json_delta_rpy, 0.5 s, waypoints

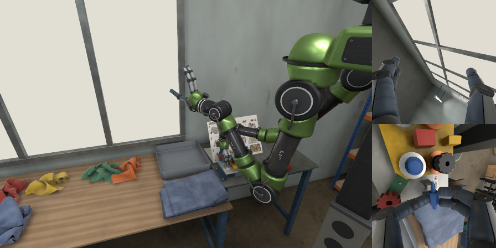R 535 0 114, -39 15 -91, -85 32 42, 13, tips 0 -15 128, 12 15 129, -12 14 129. L 561 326 689, 77 16 62, 60 13 -79, 126, tips 0 75 145, 12 -74 147, -12 -74 147. Base. Camera -169 816 924, 72 -52 -45, -59 -81 -1

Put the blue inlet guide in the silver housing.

{"right": {"position": {"x": 0.1, "y": -1.6, "z": -6.4}, "rotation": {"roll": 0.0, "pitch": 0.0, "yaw": 2.3}, "grip": 0.00, "thumb": {"thumb_x": 0.0, "thumb_y": 5.5, "thumb_z": -2.8}, "index": {"index_x": 0.0, "index_y": -4.4, "index_z": -1.8}, "middle": {"middle_x": 0.0, "middle_y": -4.6, "middle_z": -1.8}}, "left": {"position": {"x": 0.0, "y": -0.2, "z": 0.0}, "index": {"index_x": 0.0, "index_y": -0.1, "index_z": 0.0}, "middle": {"middle_x": 0.0, "middle_y": -0.1, "middle_z": 0.0}}, "base": {"forward": 0.1, "left": -0.2, "turn_left": 0.0}}
